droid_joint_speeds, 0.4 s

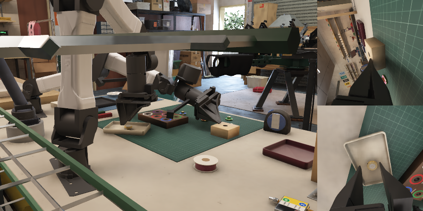R joints 34 7 117 57 91 83, 270 -107 888, 1 -1 -100, 75 66 0, 41. L joints 43 76 37 -4 60 59, 498 -269 887, 25 -93 -28, 28 35 -90, 0. Camera -73 -883 1131, 50 84 -23, 86 -51 -1

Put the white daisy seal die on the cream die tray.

[0.10, -0.26, -0.14, 0.39, 0.00, 0.10, 0.46, 0.00, 0.00, -0.06, 0.13, 0.00, 0.00, 1.00]
